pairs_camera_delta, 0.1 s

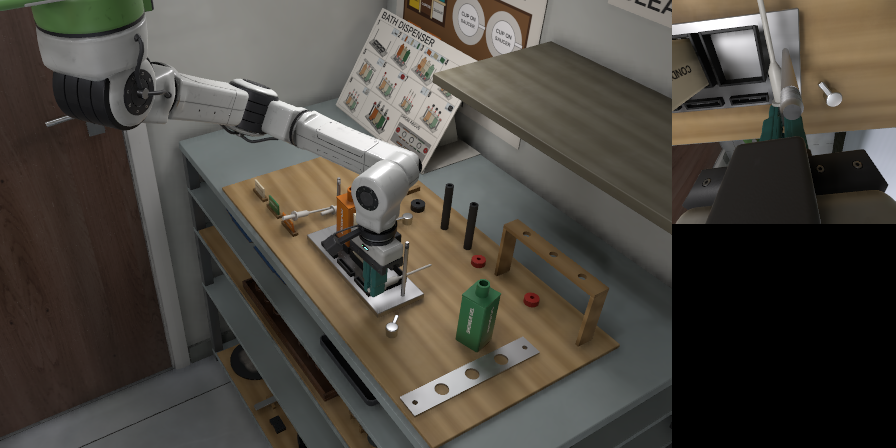R 72 117 1288, 0 79 61, 58 50 -64, 8. Base. Camera 950, 0 -79 -61

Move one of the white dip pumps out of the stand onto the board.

position x=+0 y=-39 z=-31 rotation rx=+0.0 ry=-1.6 rz=-1.3 grip=-8 | base forward=+0 left=+0 turn_left=+0.0
